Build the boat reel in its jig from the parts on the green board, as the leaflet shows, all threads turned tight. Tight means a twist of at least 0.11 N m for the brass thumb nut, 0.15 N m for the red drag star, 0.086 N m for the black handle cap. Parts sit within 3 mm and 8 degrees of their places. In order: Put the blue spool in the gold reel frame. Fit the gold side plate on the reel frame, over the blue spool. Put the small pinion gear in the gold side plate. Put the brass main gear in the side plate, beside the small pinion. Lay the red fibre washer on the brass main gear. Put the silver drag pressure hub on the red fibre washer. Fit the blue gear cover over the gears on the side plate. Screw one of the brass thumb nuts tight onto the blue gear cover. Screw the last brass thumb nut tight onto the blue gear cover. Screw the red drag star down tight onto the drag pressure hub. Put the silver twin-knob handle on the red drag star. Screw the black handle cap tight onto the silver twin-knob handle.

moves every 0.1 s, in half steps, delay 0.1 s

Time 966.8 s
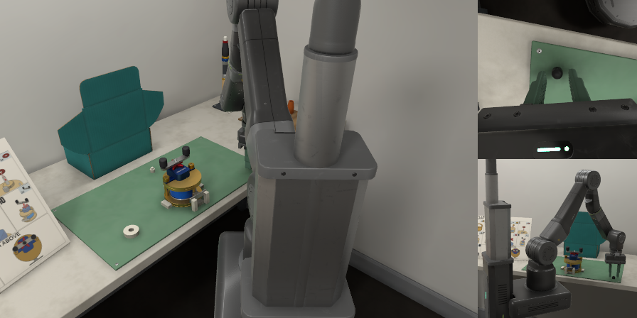C532 R512673518500600499457499410034e506536470

hold
hold
R500498500500500500474
hold
hold
hold
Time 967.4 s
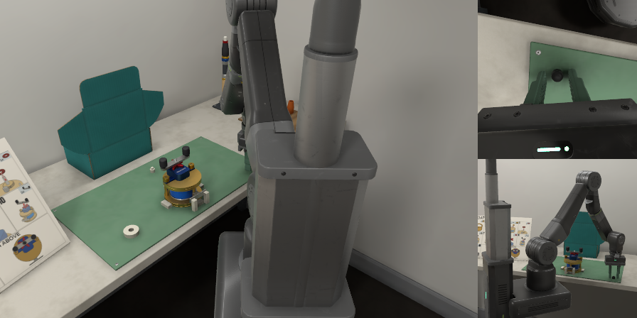C532 R512675519500600500457500410034e506537471

hold
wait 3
R500480496500498500500
R495460493500492500500
R478438483500470500500
R461426473500446500500
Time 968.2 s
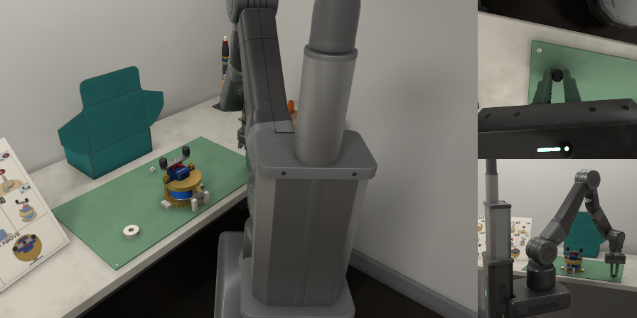C532 R511671518500600500459500409016e506534468

R448426463500428500500
R443436459500420500500
R441446459500418500500
R441450459498418500500
R441454459498416500500
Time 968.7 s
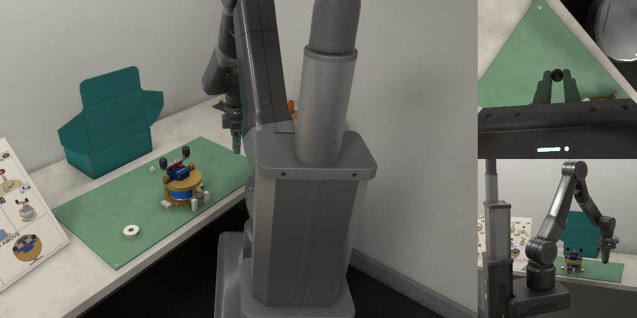C532 R498654509500600501521501402016e503523451

R441458459500416500500
R443462457500418502500
R443464457500418502500
R441468459500418500500
R440472461500418500500
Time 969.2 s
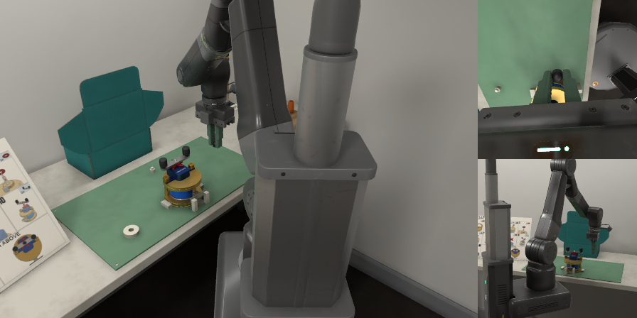C532 R482643498500600500583500445016e501518437

R440474461498416500500
R443478459498416502500
R441484459500418502500
R443490459500420502500
R448504463500428500500
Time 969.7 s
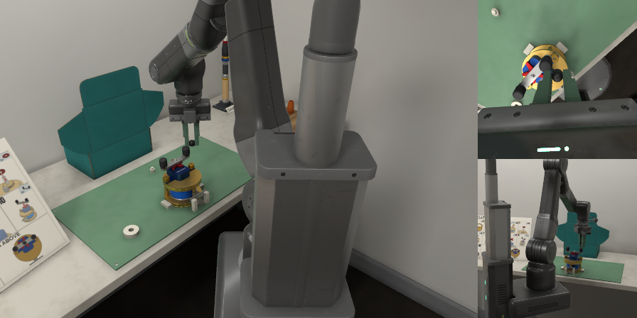C532 R467637489500600500599500511016e498515428

R459518471500440500500
R476528483500464500500
R491526493500486502500
R500514498500496502500
hold
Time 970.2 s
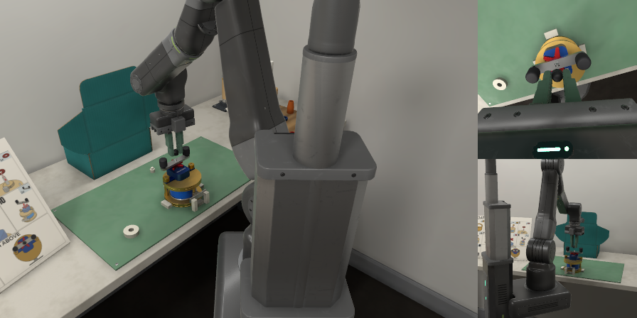C532 R456641481500600500581500559016e493517427

R502500500
hold
hold
hold
R500500500
R500504504
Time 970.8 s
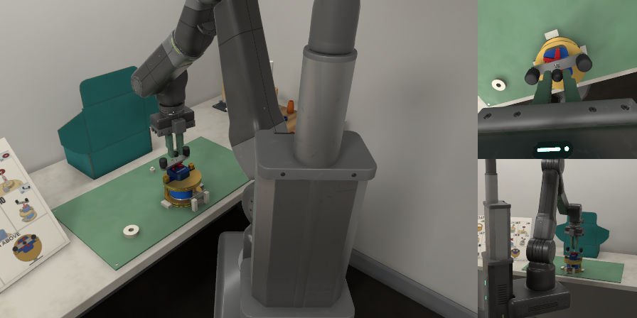C532 R456642482500600500581500559016e493517428

R497506506
R497508506
R500508504
R502510502
R502510500
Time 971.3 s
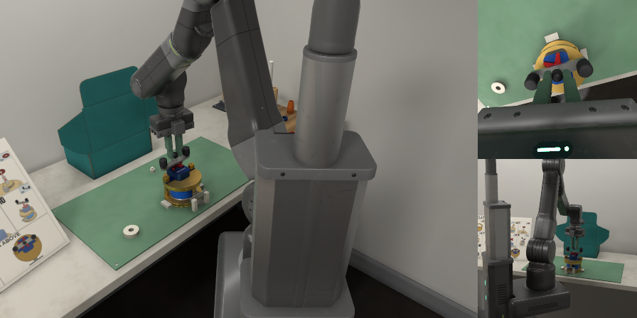C532 R456644483500600500581500559016e491518430

R502510498
R502510498
R500514500
R502500500
hold
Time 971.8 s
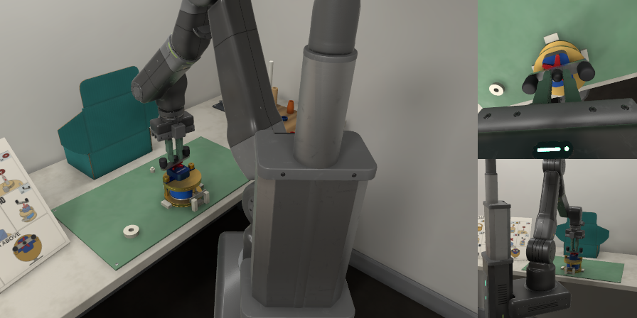C532 R456646483500600500581500559016e489519431

hold
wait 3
R500498500500508500500
R500500500500550500500
R500500500500594500500
R500500500500618500500
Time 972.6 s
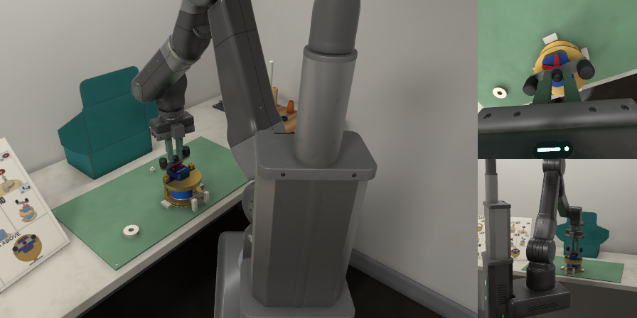C532 R456646483500600500584500554016e489519431

R500500500500622500500
R500500500500622500500
R500500500500622500500
R500500500500622500500
R500500502500620500500
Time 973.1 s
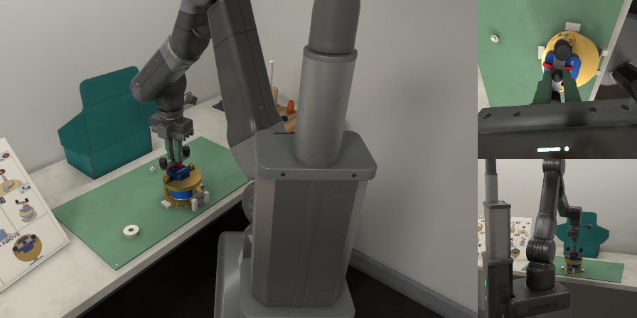C532 R455646483500600500582500443016e489519431

R502500502500620500500
R502500500502622500500
R502500500500622500500
R502498500500622500500
R502498500500622500500
